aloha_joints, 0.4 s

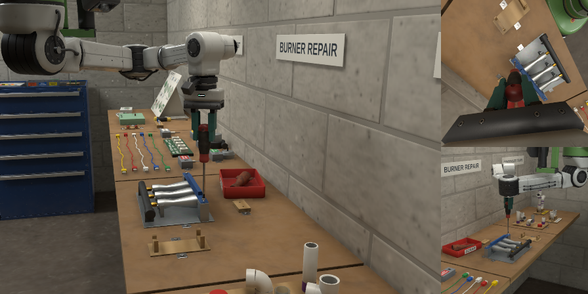R joints -54 83 84 113 -86 -98 -121, 723 -15 237, 0 0 -100, -89 46 0, 31. Torso joints 474. Base. Camera 476 -1125 481, 25 94 -23, 97 -25 1
[-0.944, 1.450, 1.460, 1.978, -1.503, -1.718, -2.112, 0.33, 0.474, 0.000, 0.000, 0.000]

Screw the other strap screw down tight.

[-0.938, 1.445, 1.467, 1.977, -1.496, -1.722, -1.145, 0.00, 0.475, 0.000, 0.000, 0.000]
